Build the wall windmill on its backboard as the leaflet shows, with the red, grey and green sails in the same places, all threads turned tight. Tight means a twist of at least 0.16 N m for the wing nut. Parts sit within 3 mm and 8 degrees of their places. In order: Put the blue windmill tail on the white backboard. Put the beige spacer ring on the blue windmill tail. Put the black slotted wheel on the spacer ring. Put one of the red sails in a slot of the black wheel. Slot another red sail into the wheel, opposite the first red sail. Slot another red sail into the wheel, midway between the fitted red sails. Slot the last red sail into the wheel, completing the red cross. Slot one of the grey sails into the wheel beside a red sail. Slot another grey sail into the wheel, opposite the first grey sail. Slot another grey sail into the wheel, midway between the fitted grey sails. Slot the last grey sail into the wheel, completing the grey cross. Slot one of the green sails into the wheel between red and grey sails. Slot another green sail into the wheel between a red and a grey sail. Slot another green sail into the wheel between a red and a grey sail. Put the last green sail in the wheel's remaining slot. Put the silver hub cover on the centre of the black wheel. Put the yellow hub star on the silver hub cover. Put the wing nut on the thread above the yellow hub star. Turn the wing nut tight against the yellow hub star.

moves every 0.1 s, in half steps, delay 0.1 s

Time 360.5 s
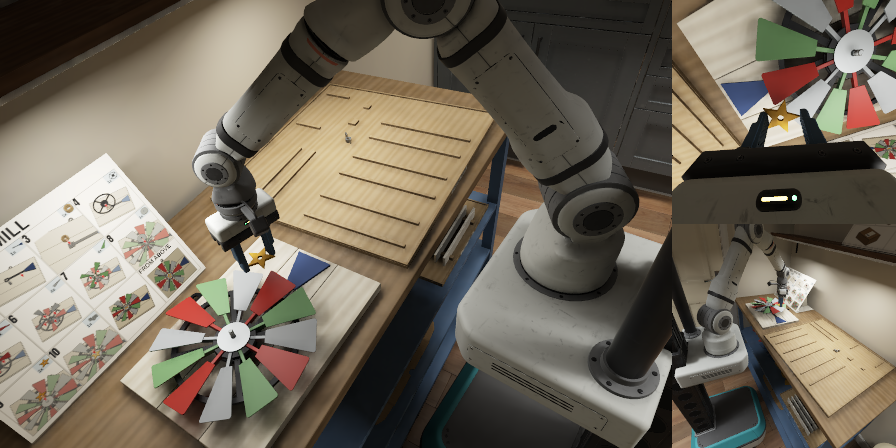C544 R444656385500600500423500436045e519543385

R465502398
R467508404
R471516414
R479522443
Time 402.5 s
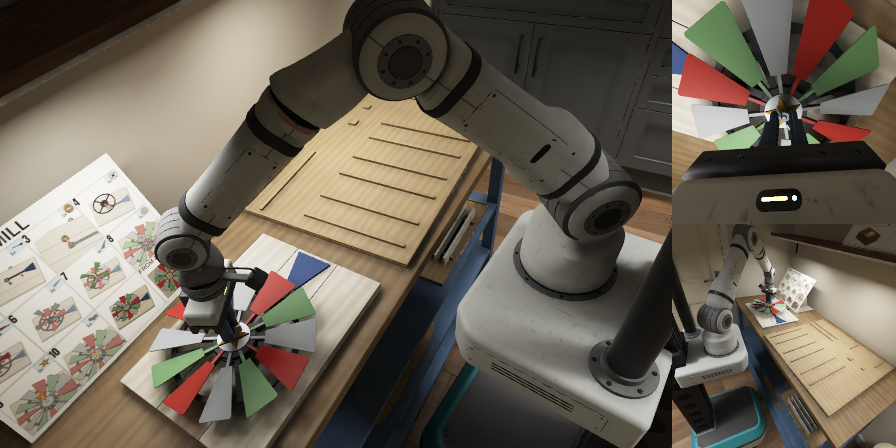C544 R436665361500600500467500406014e511552373

R501500498498592499500
R501500498498594499500
R501500498498594499500
R501500498498590499500
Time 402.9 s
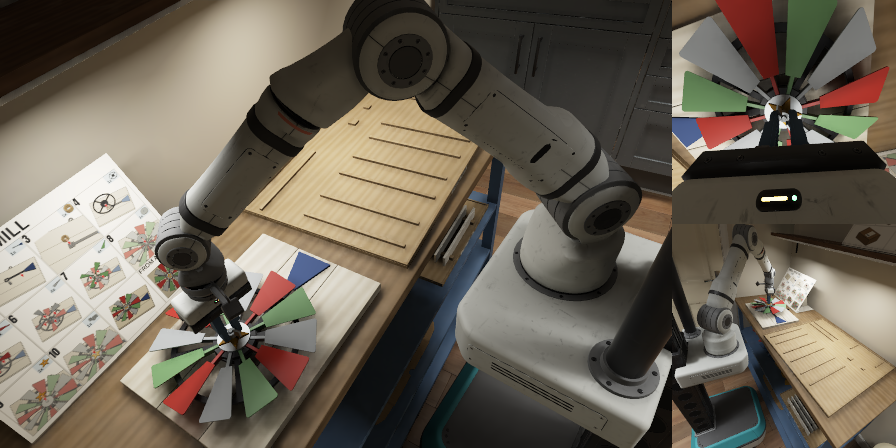C544 R436665362499600500414500449014e511552373

R501500498498570499500
R501500498498550499500
R499500497500540500500
R499500497500538500500
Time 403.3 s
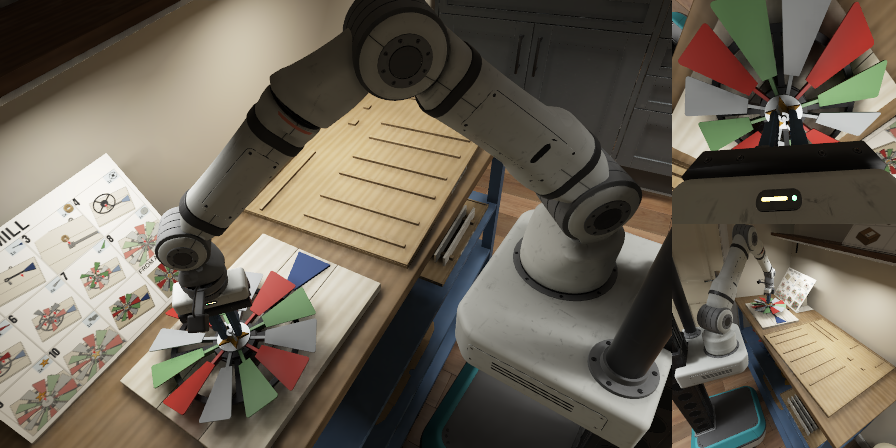C544 R436665362500600500401500489014e511552373

R499500497498538499500
R499500497498538499500
R499500497500538500500
R499500497500536500500
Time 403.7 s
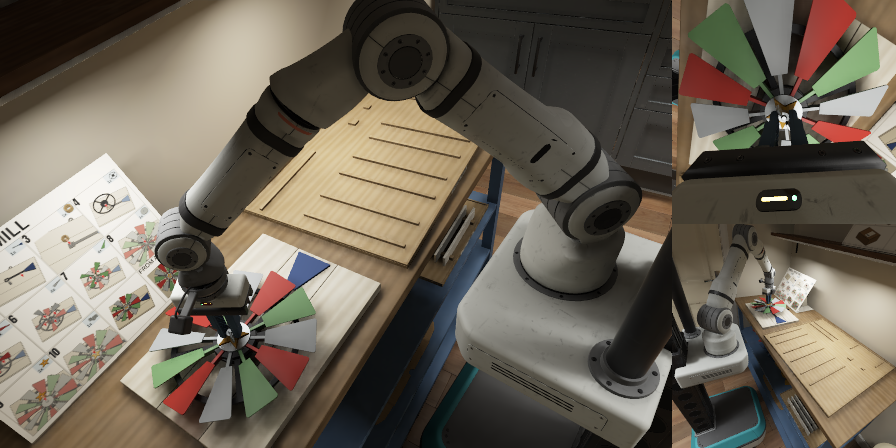C544 R437665362500600500401500514014e511552373

R499500497498536499500
R499500497498538499500
R499500497500538500500
R498500499500538500500
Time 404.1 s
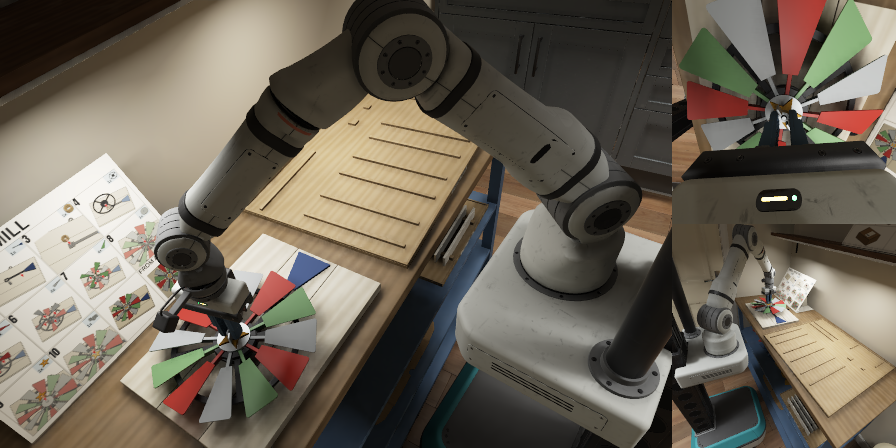C544 R437665362500600501409500540014e511552373

R498500499499538502500
R498500499499538502500
R498500499500528500500
R498500499500520500500
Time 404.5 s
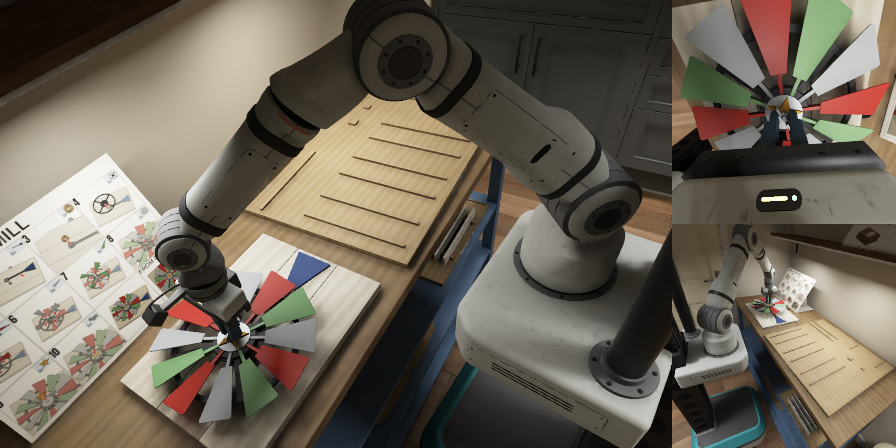C544 R437665362500600501422500563014e511552373

R500500500500498500500
hold
hold
hold
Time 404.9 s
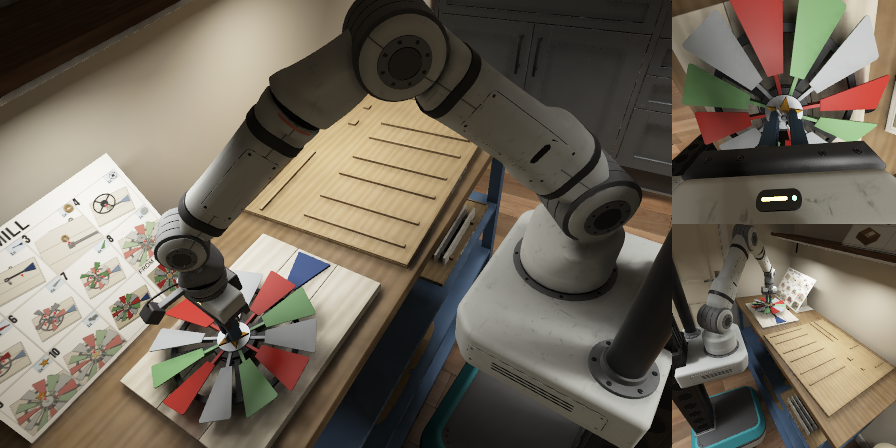C544 R437665362500600501423500564014e511552373

hold
R500500500500504500500
R500500500500508500500
hold
hold
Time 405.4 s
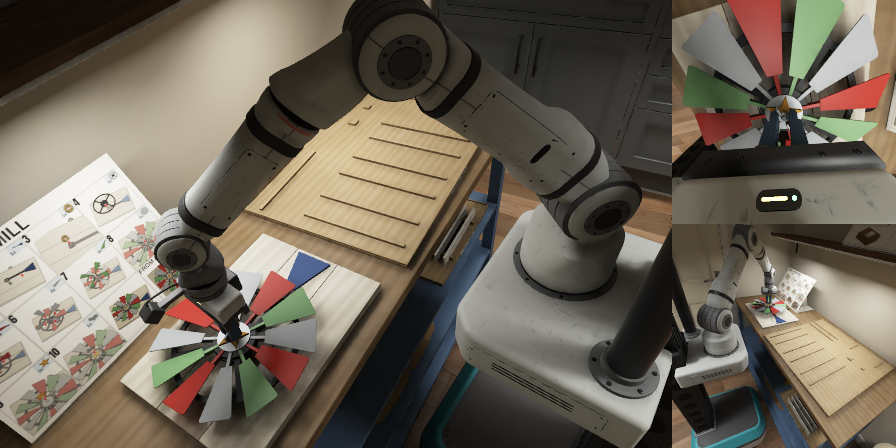C544 R437665362500600501425500566014e511552373

R500500500500502500520
hold
hold
hold
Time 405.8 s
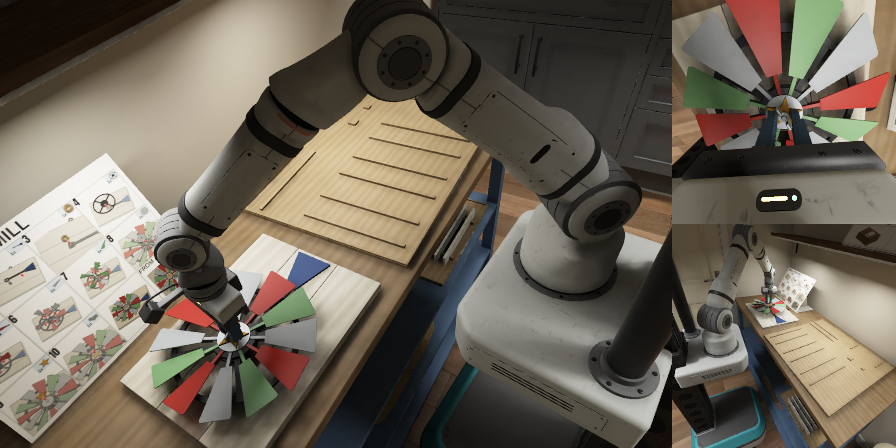C544 R437665362500600501425500566033e511552373

hold
hold
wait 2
R500482500
R500464500
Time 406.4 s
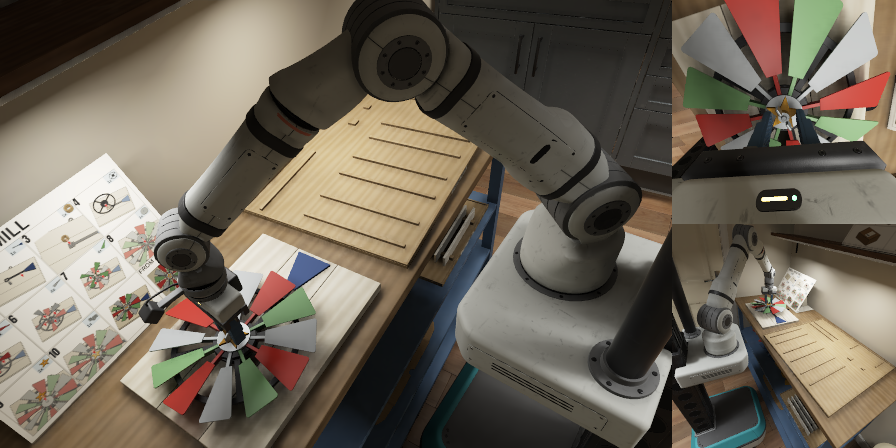C544 R437664362500600501425500566034e511551373

R504442500
R511428501500500500536
R519424503
R525432503
